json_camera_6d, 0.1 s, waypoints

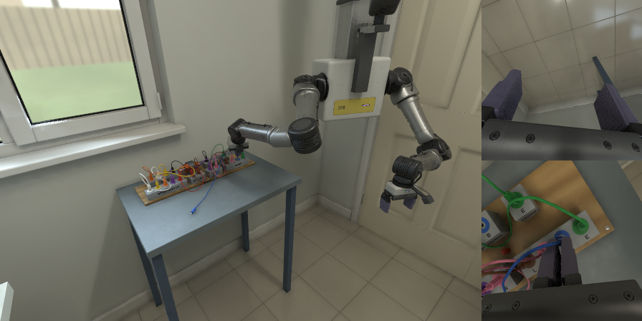R -16 -45 1207, -4 54 84, 97 -17 15, 5. L 618 181 955, 5 90 43, -99 11 -12, 94. Base. Camera 1371, -5 -90 -43
{"right": {"position": [-0.016, -0.045, 1.207], "rotation": [-0.220, -0.823, 0.524, 0.975, -0.166, 0.149], "gripper": 0.005}, "left": {"position": [0.618, 0.181, 0.955], "rotation": [0.153, 0.419, -0.895, -0.987, 0.112, -0.116], "gripper": 0.094}, "base": [0.000, 0.000, 0.000]}

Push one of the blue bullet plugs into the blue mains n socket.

{"right": {"position": [-0.015, -0.039, 1.210], "rotation": [-0.220, -0.823, 0.524, 0.975, -0.165, 0.149], "gripper": 0.000}, "left": {"position": [0.618, 0.181, 0.956], "rotation": [0.153, 0.419, -0.895, -0.987, 0.112, -0.116], "gripper": 0.094}, "base": [0.000, 0.000, 0.000]}
